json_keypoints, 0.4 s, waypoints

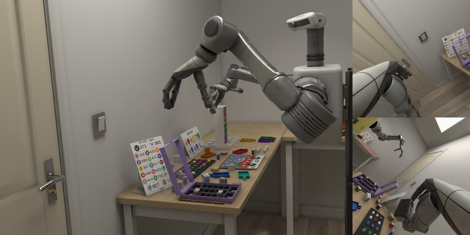R 597 -412 322, 33 49 -81, 9 83 54, 33, tips 13 15 134, 17 81 135, 7 48 68, -11 47 60. L 394 513 456, 0 0 -100, -100 0 0, 104, tips 9 10 133, 25 -112 135, 7 -113 135, -11 -113 131. Base. Camera -14 1653 609, 36 -92 -16, -93 -36 -6
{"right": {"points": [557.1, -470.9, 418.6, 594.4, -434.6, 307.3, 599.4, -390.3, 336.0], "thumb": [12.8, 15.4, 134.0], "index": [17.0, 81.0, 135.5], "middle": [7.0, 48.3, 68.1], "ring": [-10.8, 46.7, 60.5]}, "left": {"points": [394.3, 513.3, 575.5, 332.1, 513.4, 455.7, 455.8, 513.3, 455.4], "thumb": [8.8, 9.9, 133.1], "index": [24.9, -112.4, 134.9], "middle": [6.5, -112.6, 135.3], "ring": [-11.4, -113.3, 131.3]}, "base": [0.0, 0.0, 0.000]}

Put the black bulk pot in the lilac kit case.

{"right": {"points": [592.0, -333.9, 449.6, 631.1, -289.6, 343.4, 633.0, -257.9, 364.1], "thumb": [13.8, 31.8, 131.9], "index": [18.3, 65.9, 132.9], "middle": [7.0, 47.8, 68.5]}, "left": {"points": [393.9, 513.9, 575.5, 331.9, 513.8, 455.5, 455.6, 513.7, 455.4]}, "base": [0.0, 0.1, 0.000]}
